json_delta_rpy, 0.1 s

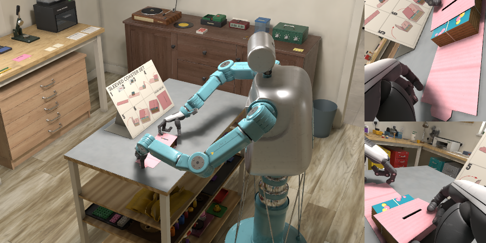R 548 -35 46, 6 52 -85, 97 18 18, 36, tips 15 12 112, 15 82 113, 6 43 75. L 631 170 9, 16 -1 -99, -54 84 -10, 37, tips 15 -11 112, 15 -83 114, 6 -43 75. Base. Camera -29 1857 1297, 22 -83 -51, -97 -25 -1

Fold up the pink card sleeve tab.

{"left": {"position": {"x": -0.4, "y": -1.4, "z": -1.2}, "rotation": {"roll": -0.2, "pitch": 0.0, "yaw": -0.3}, "grip": 0.39}}
